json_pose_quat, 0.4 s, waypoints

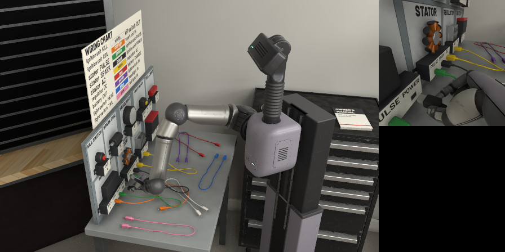R 518 -298 54, 60 -44 -67, -59 -81 0, 5, tips 13 27 104, 13 53 105, 6 38 53, -8 35 47. Base. Camera 836 1043 1122, -35 -80 -49, -91 40 -1
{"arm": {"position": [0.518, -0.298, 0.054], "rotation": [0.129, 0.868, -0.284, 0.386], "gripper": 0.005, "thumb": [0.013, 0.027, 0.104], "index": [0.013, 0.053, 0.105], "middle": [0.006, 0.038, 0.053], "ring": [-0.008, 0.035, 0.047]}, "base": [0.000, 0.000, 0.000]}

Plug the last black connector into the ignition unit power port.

{"arm": {"position": [0.524, -0.302, 0.055], "rotation": [0.130, 0.867, -0.288, 0.385], "gripper": 0.000, "thumb": [0.015, 0.045, 0.098], "index": [0.016, 0.036, 0.098]}}
